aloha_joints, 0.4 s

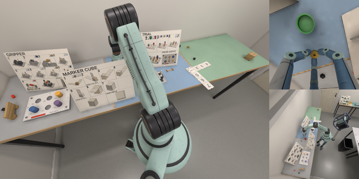R joints 40 43 86 8 41 -124, 432 -374 59, 4 -3 -100, 20 98 -2, 20, tips 0 -17 146, 17 10 146, -15 9 146. Torso joints 273. Base. Head -63 57. Camera 5 148 708, 25 -48 -84, -89 -46 0
[0.691, 0.754, 1.508, 0.142, 0.722, -2.157, 0.14, 0.000, -0.017, 0.146, 0.017, 0.010, 0.146, -0.015, 0.009, 0.146, 0.273, 0.000, 0.000, 0.000, -1.098, 1.000]

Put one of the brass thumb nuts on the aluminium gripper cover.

[0.814, 0.510, 1.831, 0.328, 0.300, -2.473, 0.04, 0.000, -0.013, 0.144, 0.010, 0.006, 0.143, -0.008, 0.005, 0.143, 0.274, 0.000, 0.000, 0.000, -1.096, 1.000]
